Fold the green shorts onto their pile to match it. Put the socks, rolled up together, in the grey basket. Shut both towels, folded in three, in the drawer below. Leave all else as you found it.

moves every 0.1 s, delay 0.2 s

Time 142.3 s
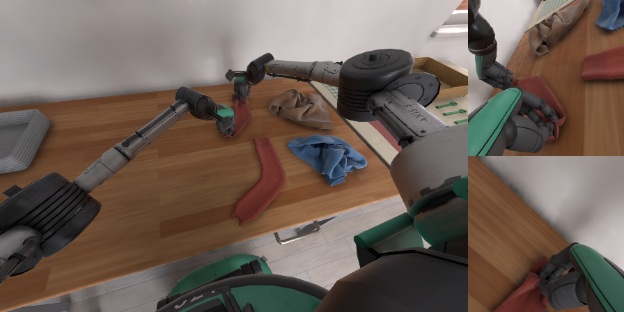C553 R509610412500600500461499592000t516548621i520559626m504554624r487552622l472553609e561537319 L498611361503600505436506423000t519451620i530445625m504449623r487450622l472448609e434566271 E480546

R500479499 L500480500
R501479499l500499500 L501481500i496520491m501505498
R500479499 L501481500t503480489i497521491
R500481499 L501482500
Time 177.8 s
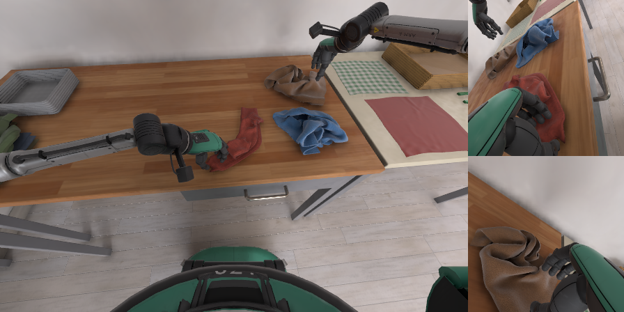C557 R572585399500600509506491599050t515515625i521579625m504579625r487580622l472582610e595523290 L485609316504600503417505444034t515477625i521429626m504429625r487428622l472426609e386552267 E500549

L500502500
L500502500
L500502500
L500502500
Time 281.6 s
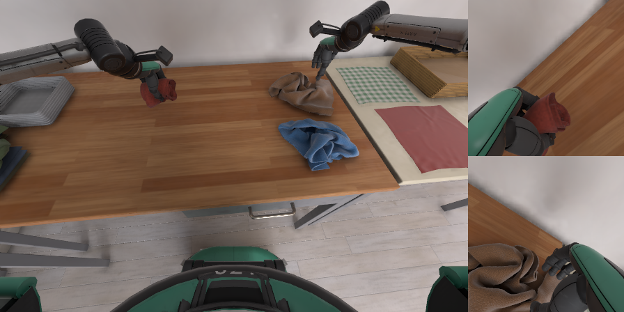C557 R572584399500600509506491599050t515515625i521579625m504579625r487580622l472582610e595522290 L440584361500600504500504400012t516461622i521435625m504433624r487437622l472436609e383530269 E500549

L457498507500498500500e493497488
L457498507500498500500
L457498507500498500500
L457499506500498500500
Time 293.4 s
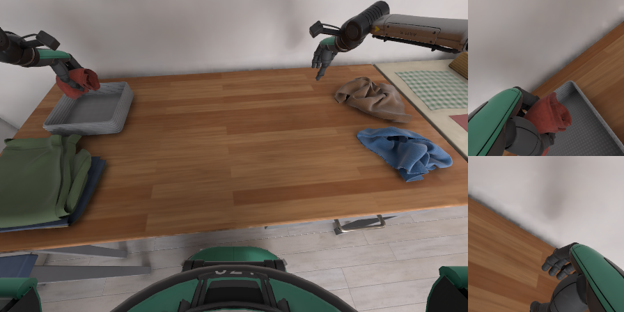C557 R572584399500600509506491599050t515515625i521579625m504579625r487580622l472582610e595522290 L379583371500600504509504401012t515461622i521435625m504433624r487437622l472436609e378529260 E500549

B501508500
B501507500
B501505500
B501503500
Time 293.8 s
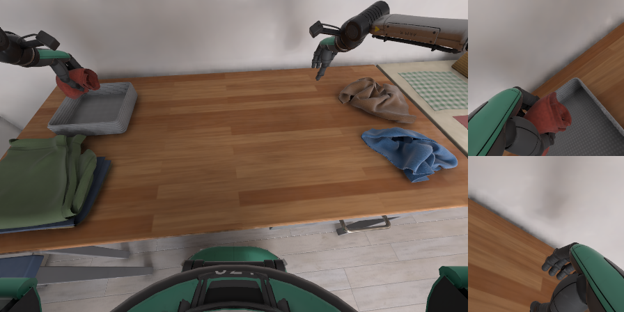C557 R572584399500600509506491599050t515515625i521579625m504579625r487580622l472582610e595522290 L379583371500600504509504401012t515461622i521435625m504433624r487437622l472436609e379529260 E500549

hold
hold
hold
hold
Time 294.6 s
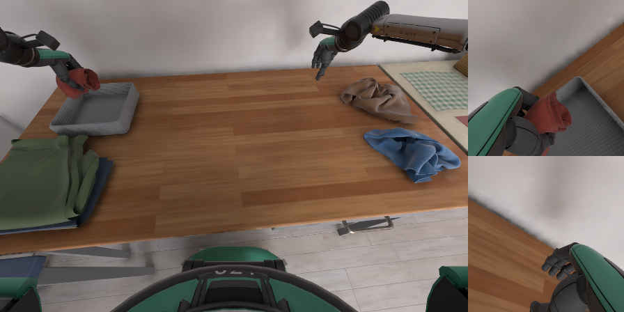C557 R572584399500600509506491599050t515515625i521579625m504579625r487580622l472582610e595522290 L379583371500600504509504401012t515461622i521435625m504433624r487437622l472436609e379529260 E500549

L500517502
L500521502
L500523502499500500500
L500524502
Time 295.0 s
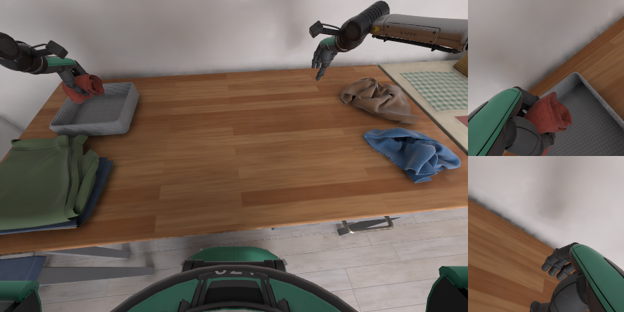C557 R572584399500600509506491599050t515515625i521579625m504579625r487580622l472582610e595522290 L379591371500600503509502400012t515461622i521435625m504433624r487437622l472436609e379532262 E500549

L499524501499500500500
L500522501
L500518502
L500514501
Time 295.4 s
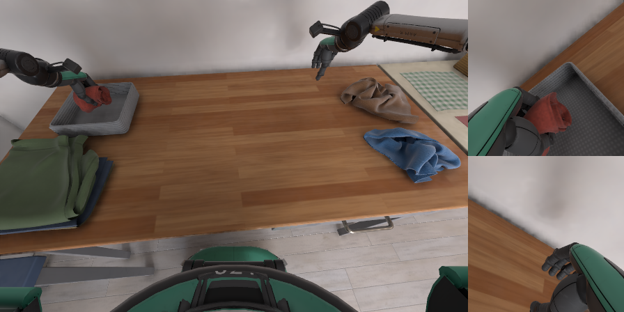C557 R572584399500600509506491599050t515515625i521579625m504579625r487580622l472582610e595522290 L379600372500600501509501400012t515461622i521435625m504433624r487437622l472436609e381534264 E500549

L500509501499500500500
L500504500
L500501500
hold
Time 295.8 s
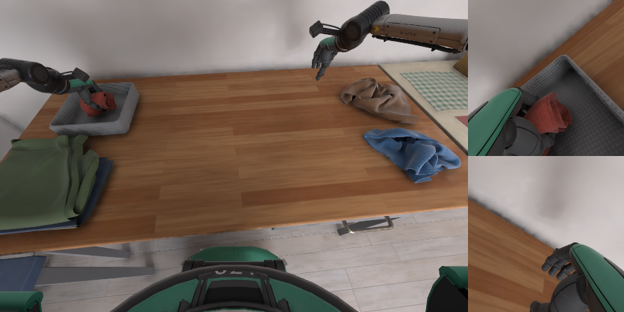C557 R572584399500600509506491599050t515515625i521579625m504579625r487580622l472582610e595522290 L379605373500600500509500400012t515461622i521435625m504433624r487437622l472436609e382536266 E500549

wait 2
L500500500
L500502500
L500503500
L500503499
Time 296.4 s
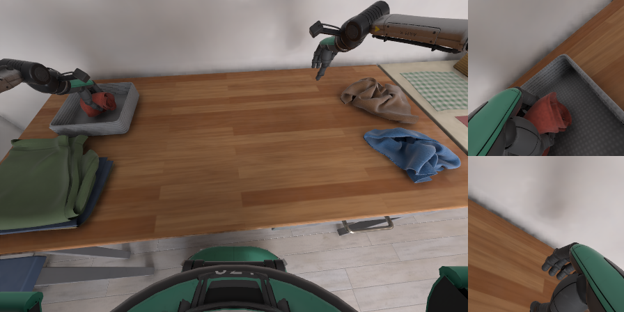C557 R572584399500600509506491599050t515515625i521579625m504579625r487580622l472582610e595522290 L379606373500600500509500400012t515461622i521435625m504433624r487437622l472436609e382537267 E500549

L500503499
L500503499
L500503500
L500503500
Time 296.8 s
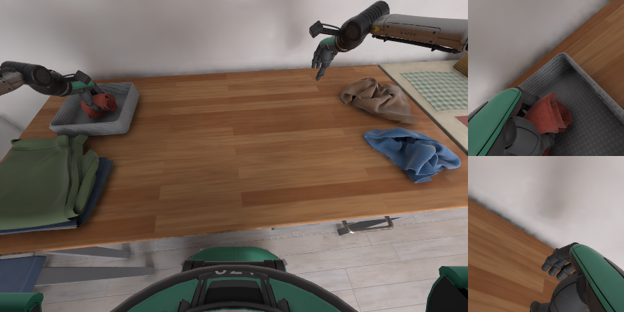C557 R572584399500600509506491599050t515515625i521579625m504579625r487580622l472582610e595522290 L379607372500600500509500400012t515461622i521435625m504433624r487437622l472436609e382537267 E500549

L500502500
L500502500
L500503500
L500503500500500501500
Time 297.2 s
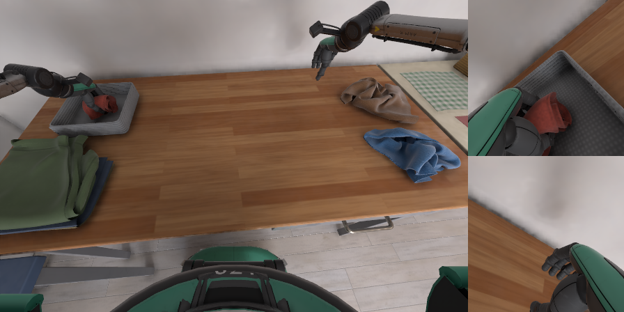C557 R572584399500600509506491599050t515515625i521579625m504579625r487580622l472582610e595522290 L379609372500600500509500400012t515461622i521435625m504433624r487437622l472436609e383538267 E500549

L500502500
L500502500
L500503500
L500503500
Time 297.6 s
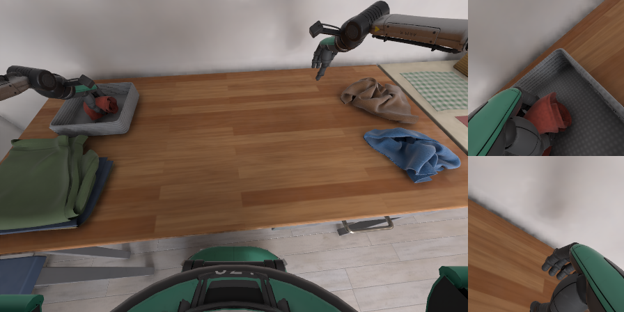C557 R572584399500600509506491599050t515515625i521579625m504579625r487580622l472582610e595522290 L379610373500600500509500400012t515461622i521435625m504433624r487437622l472436609e383538267 E500549

L500502499
hold
L500500500
hold
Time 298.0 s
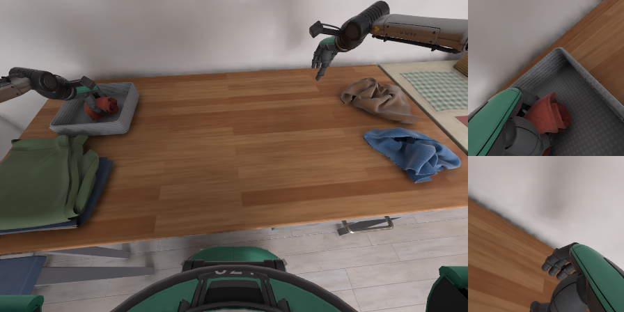C557 R572584399500600509506491599050t515515625i521579625m504579625r487580622l472582610e595522290 L379611373499600500509500400012t515461622i521435625m504433624r487437622l472436609e383538268 E500549

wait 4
L500499499i500506499
L500498499t501498499i500504499m500501500r500499500l500499500
L500498500501500499500t500507501i500499500m500499501r500495500l500495500
L500498500t500513502i500496501m500498501r500493500l500493500
L500499500t499513502m500498501
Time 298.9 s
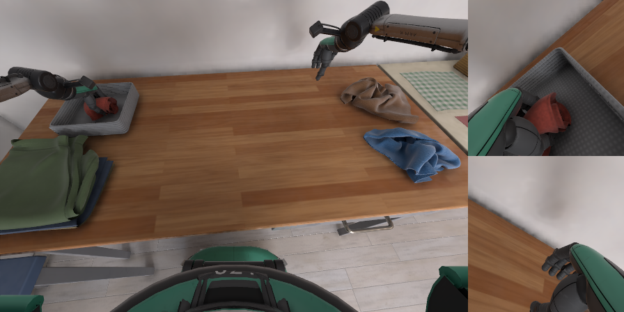C557 R572584399500600509506491599050t515515625i521579625m504579625r487580622l472582610e595522290 L379610372500600500509500400014t515463623i521435625m504433624r487437622l472435609e383538267 E500549

Lt499511501i500497500
Lt500504500i500499500
hold
Lt500498500
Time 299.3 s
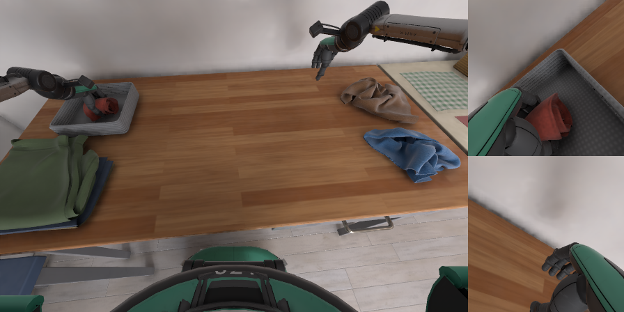C557 R572584399500600509506491599050t515515625i521579625m504579625r487580622l472582610e595522290 L379610373500600501509501400030t515476624i521431626m504431625r487430622l472429609e383538267 E500549

Lt500501500i500498500m500497500r500497500l500497500
hold
Lt500502500r500498500
hold
Lt500503500i500497500m500498500r500498500l500497500
Lm500497500
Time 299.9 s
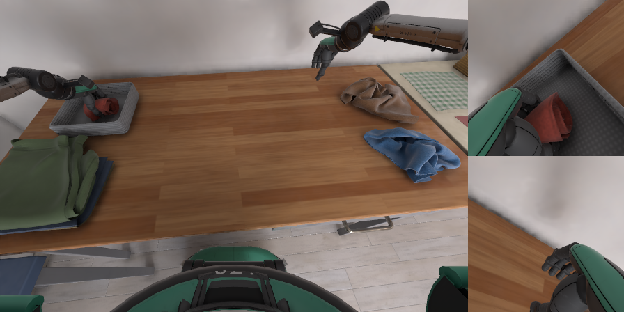C557 R572584399500600509506491599050t515515625i521579625m504579625r487580622l472582610e595522290 L379610373500600501509501400035t515478624i521428626m504428626r487427622l472426609e383538267 E500549

Lr500498500
L500499500
Lt500503500i500498500m500498500r500497500l500497500
Li500497500m500497500
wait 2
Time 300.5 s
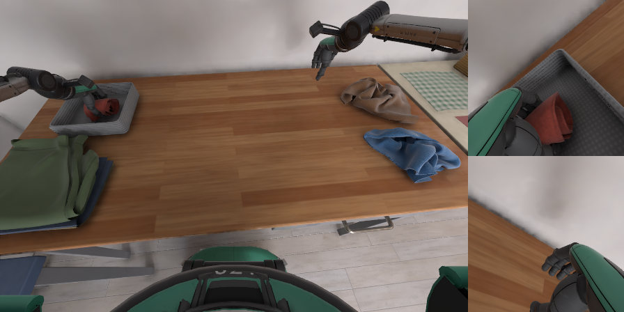C557 R572584399500600509506491599050t515515625i521579625m504579625r487580622l472582610e595522290 L379610373500600501509501400042t515482624i521425626m504424626r487424622l472422609e383538267 E500549

Lt500503500i500498500m500498500r500497500l500498500
Li500497500m500498500l500497500
hold
hold
Lt501503500i500498500m500498500r500497500l500498500
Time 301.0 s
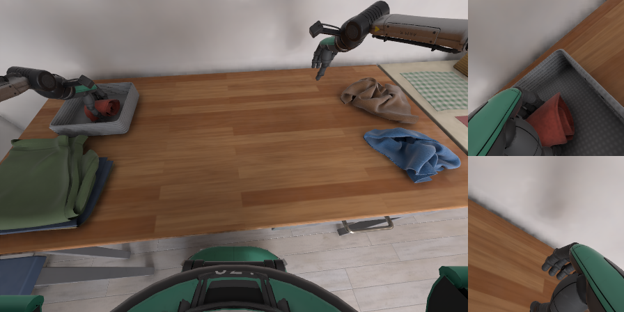C557 R572584399500600509506491599050t515515625i521579625m504579625r487580622l472582610e595522290 L379610373500600501509501400049t514485624i521421626m504421626r487421622l472419609e383538267 E500549

L500499499i500497500m500497500l500497500
Lt500503500
hold
Lt500503500i500498500m501498500r500498500l500498500
Lt500503500i500498500m501497500r500497500l500498500
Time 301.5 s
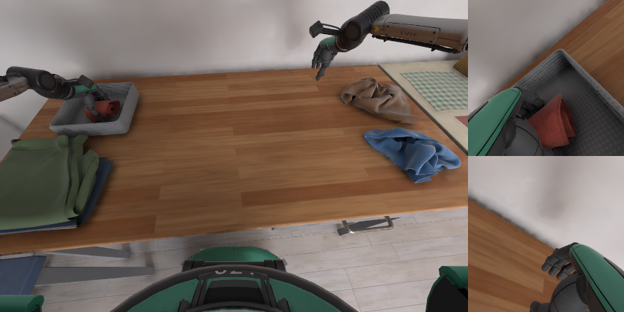C557 R572584399500600509506491599050t515515625i521579625m504579625r487580622l472582610e595522290 L379610373500600501509501400056t515489624i521417626m503418626r487417622l472415609e383538267 E500549

hold
hold
Lt500503500i500497500m500497500r500497500l501498500
L500499500499500500500l501499500
Ll501498500
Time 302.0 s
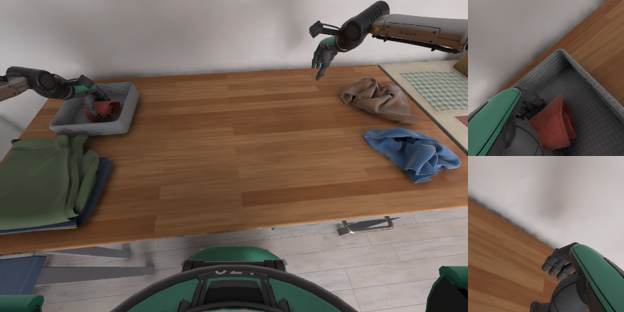C557 R572584399500600509506491599050t515515625i521579625m504579625r487580622l472582610e595522290 L379610373500600501509501400062t515492624i521415626m504415626r487414622l472412609e383538267 E500549

Ll500499500
Lt500503500i500497500m500497500r500497500l500497499
Lt500503500l500497499
hold
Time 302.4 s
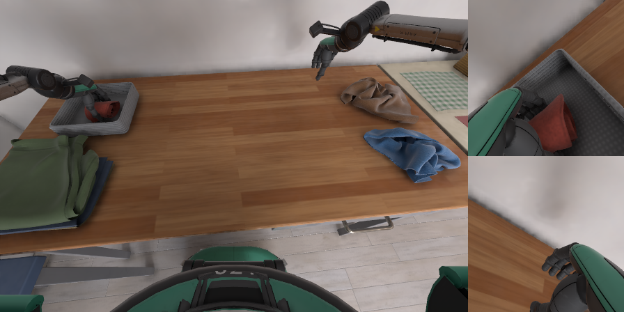C557 R572584399500600509506491599050t515515625i521579625m504579625r487580622l472582610e595522290 L379610373500600500509500400066t515494624i521413626m504413626r487412622l473410609e383538267 E500549

hold
Lt500503500i500497500m500497500r501497500l500497499
Lt500503500
hold
Lr500499500
Lt500503500i499497500m500497500r500497500l500498499
L500499500
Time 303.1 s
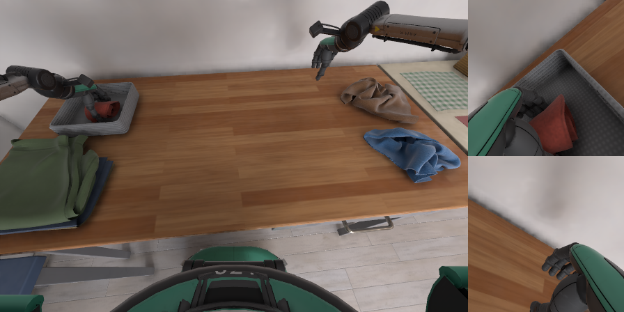C557 R572584399500600509506491599050t515515625i521579625m504579625r487580622l472582610e595522290 L379610373500600500509500400077t515499624i521408626m504407626r488407622l473405607e383538267 E500549

hold
Li500499500
Lt500503500i500497500m500497500r500497500l499496498
hold
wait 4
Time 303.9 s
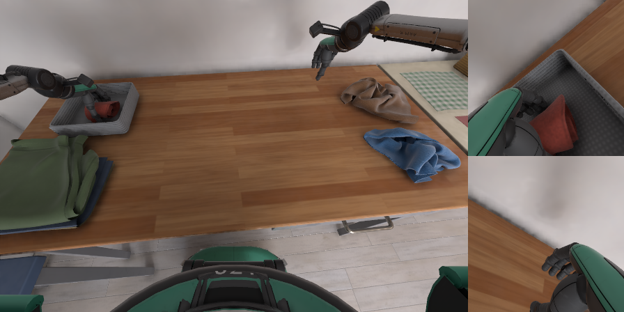C557 R572584399500600509506491599050t515515625i521579625m504579625r487580622l472582610e595522290 L379609373500600500509500400088t515505624i521402626m504402626r488402622l473405607e383538267 E500549

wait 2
L500496500
L500492499r500499500
L500487499
L500484499t500501500i500499500m500499500l499496498
L500481499500500501500
L500479499
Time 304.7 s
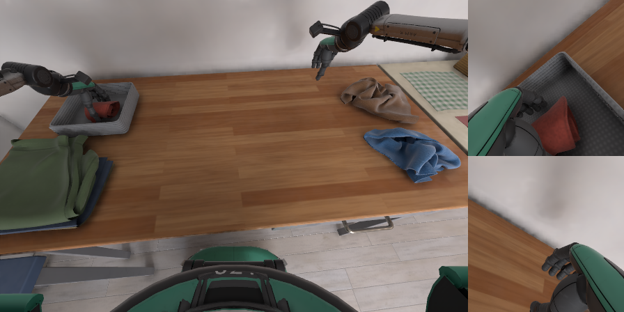C557 R572584399500600509506491599050t515515625i521579625m504579625r487580622l472582610e595522290 L379607372500600500509500400088t515505624i521402626m504402626r488401622l473405607e382537267 E500549

L500478499
L501479498t500499500
L502480497501500500500i500501500
L504481495502500500500t500499500i500502500m500501500r500501500l500498499
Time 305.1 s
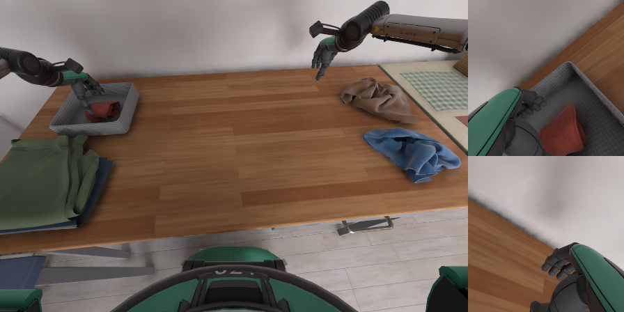C557 R572584399500600509506491599050t515515625i521579625m504579625r487580622l472582610e595522290 L379598372499600500509500400090t515506624i521401626m504401626r488401622l473404606e381535265 E500549

L506481492502500500500t500496501i500501500
L508481490502500500500t500499500i500501500
L509484490502500500500t500497501r500501500l499498499
L508487491502500500500t500493501i500503501m500501500
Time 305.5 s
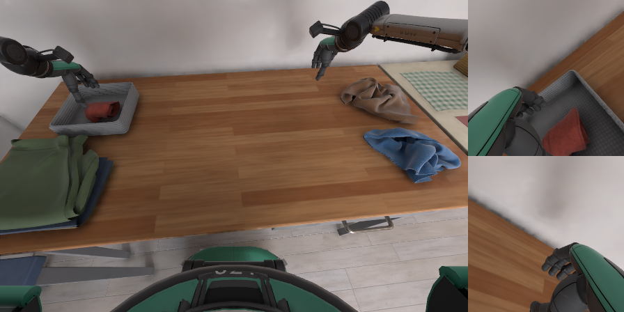C557 R572584399500600509506491599050t515515625i521579625m504579625r487580622l472582610e595522290 L381590370499600502509502400087t515504625i521402626m504402626r488401622l473404607e379532261 E500549

L506490492t501500500i500499500m500500499
L505493494t500497500i500502500m500501500
L503496497t500493500i500504500m500502500
Lt500490501i500505501m500503501
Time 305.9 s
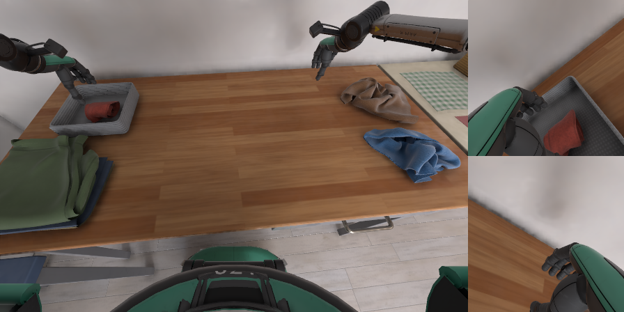C557 R572584399500600509506491599050t515515625i521579625m504579625r487580622l472582610e595522290 L384584367499600505510505401081t515499626i521404626m504403625r488402622l473405607e376531256 E500549

Lt500505499i500498499m499500500
Lm500499500
hold
R498500500500500501500
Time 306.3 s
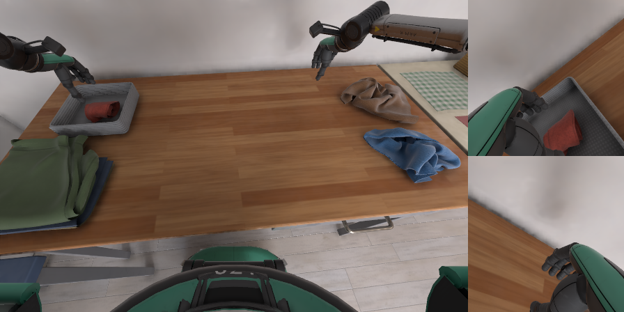C557 R572584399500600509506491599050t515515625i521579625m504579625r487580622l472582610e595522290 L385583366499600505509505401076t515496625i521406626m504404626r488402622l473405607e376531255 E500549

R494500500500501504500 Lt500502500
R487500499501503509500
R480500499501505514500
R474500498501506519500e502501499
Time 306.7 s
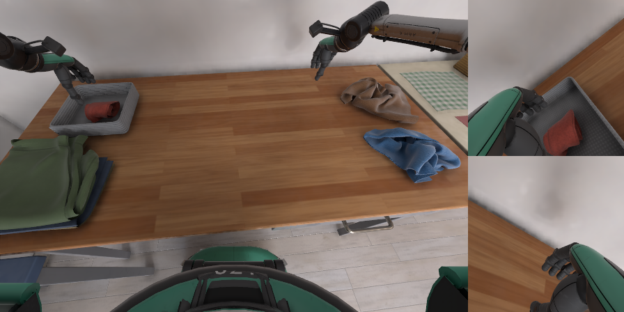C557 R570584399496600509508491599050t515515625i521579625m504579625r487580622l472582610e595523290 L385583366499600505509505401085t515503624i521403625m504403626r488402622l473405607e376531255 E500549

R468499498501508524500e502501499
R463496498500510528500e502502499
R459493497498512533500e502504499
R456489496496513537500e502503499
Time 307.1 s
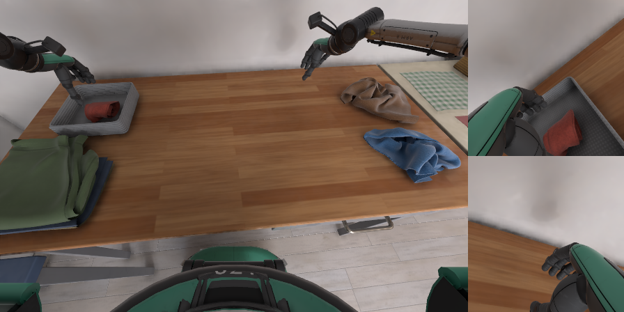C557 R557584398467594512521495598050t515515625i521579625m504579625r487580622l472582610e596524290 L385583366499600505509505401085t515503625i521403625m504403626r488402622l473405607e376531255 E500549

R456484495494515541500e503504498
R457481495492517545500e504505497
R459475495489519548500e504505497
R464473494486520551500e505506497
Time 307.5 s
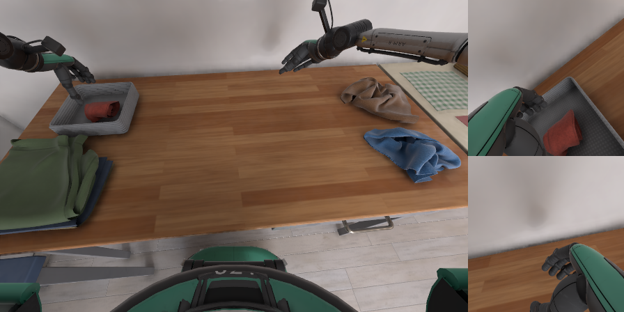C557 R536577397425563517537519591050t515515625i521579625m504579625r487580622l472582610e597525289 L385583366499600505509505401085t515503625i521403625m504403626r488402622l473405607e376531255 E500549

R469469495483520555500e504506498
R476469495479520557500e504507498
R483470496476521559500
R491474496473521560500
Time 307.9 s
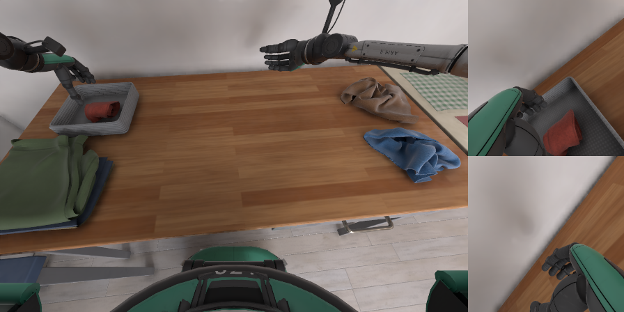C557 R521563395407501536527566570050t515515625i521579625m504579625r487580622l472582610e599527288 L385583366499600505509505401085t515503625i521403625m504403626r488402622l473405607e376531255 E500549

R498480496471521561500
R503487495470520561500e505508496
R506495493468520561500e505507496
R506500489467520562500e505506496
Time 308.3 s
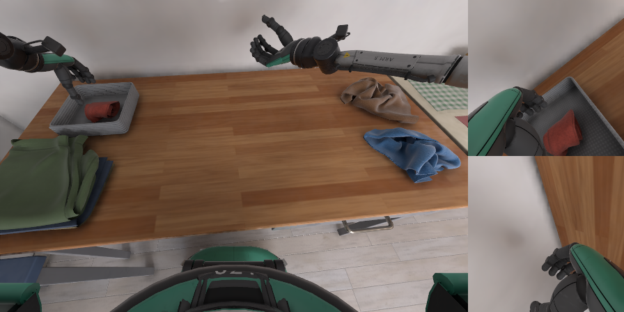C557 R519551395439457567479590538050t515515625i521579625m504579625r487580622l472582610e600529287 L385583366499600505509505401085t515503625i521403625m504403626r488402622l473405607e376531255 E500549

R505507485466520561500e505505496
R503511480466520559500e504504496
R501516475465520557500e504503496
R497521470466521553500e504503496
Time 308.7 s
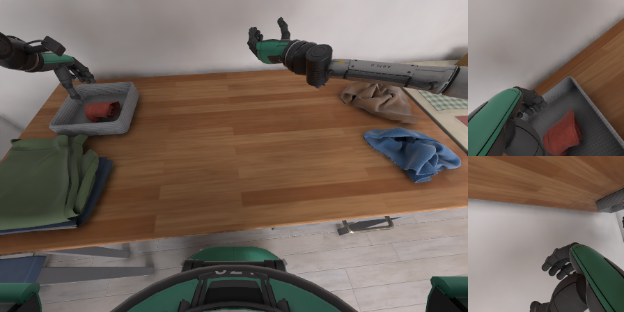C557 R524553391508480598412544516050t515515625i521579625m504579625r487580622l472582610e603531285 L385583366499600505509505401085t515503625i521403625m504403626r488402622l473405607e376530255 E500549

R495525466467521548500e503505497
R493524462468521544500e504502496
R492523459468521539500e503501497
R491520458470521534500e502500498
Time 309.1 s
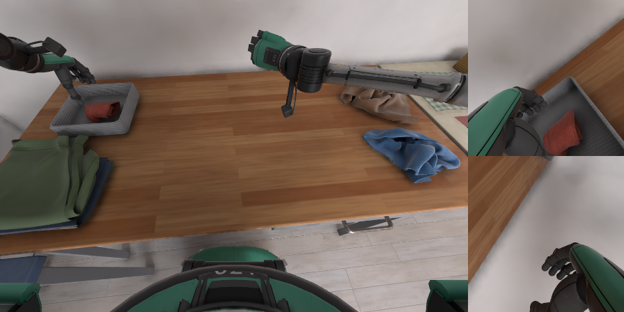C557 R524565377528545585409485538050t515515625i521579625m504579625r487580622l472582610e605533283 L385583366499600505509505401085t515503625i521403625m504403626r488402622l473405607e376531255 E500549

R491519458472521529500e502502498
R491515459475520525500e502501498
R492513461477518520500e502500498
R494511464480516516500e502501498
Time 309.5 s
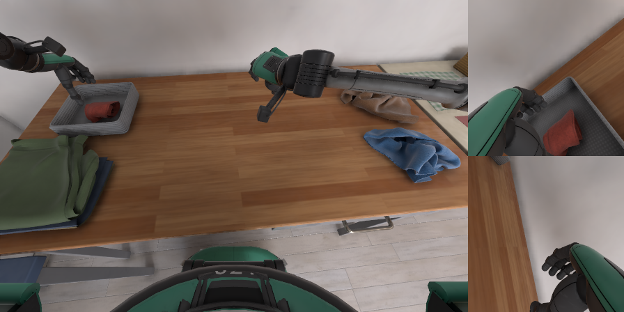C557 R521575360518583553434471569050t515515625i521579625m504579625r487580622l472582610e606533282 L385583366499600505509505401085t515503625i521403625m504403626r488402622l473405607e376531255 E500549

R495508469483514513500e501500499
R497506474485511509500
R498504479488509507500
R498502484492507505500
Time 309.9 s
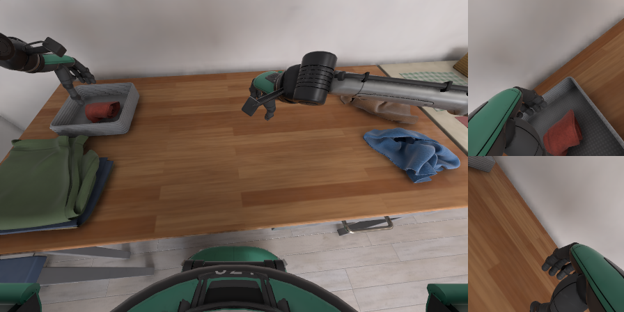C557 R517581342502598519462483591050t515515625i521579625m504579625r487580622l472582610e607533281 L385583366499600505509505401085t515503625i521403625m504403626r488402622l473405607e376531255 E500549

R499501490495504502500
hold
R499500500499500500500
hold
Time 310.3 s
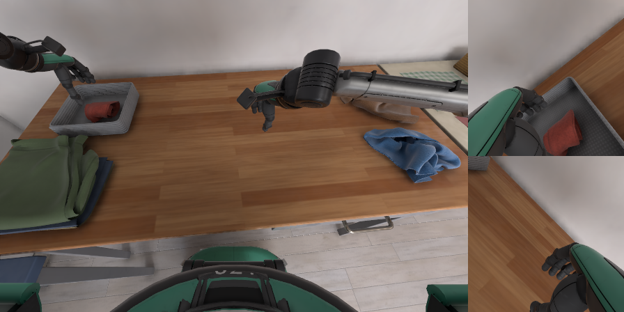C557 R517582335498600509470491595050t515515625i521579625m504579625r487580622l472582610e607534280 L385583366499600505509505401085t515503625i521403625m504403626r488402622l473405607e376531255 E500549

R500500500
Lm500501500l500498499
L505499499501502500500t500497501i500503501r500501500
L511499499501504500500t500501500i500502501m500500499r500499500l499500500
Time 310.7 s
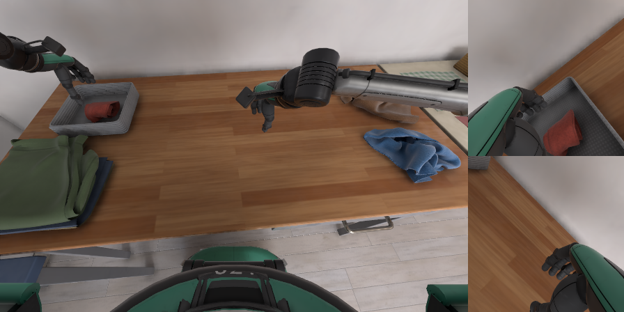C557 R517582335498600508470492595050t515515625i521579625m504579625r487580622l472582610e607534281 L385583366499600505509505401085t515503625i521403625m504403626r488402622l473405607e376531255 E500549

L520500498501507499500t500500499r500503500l499500500
L529500497501510499500t500496500i500503500m500501500r500505500l499501501
L537499496502513499500t500499500i500501500m500504501r500502500
L542498496502514499500t500495500i500502499m500506500r500504500l500501500e500497500
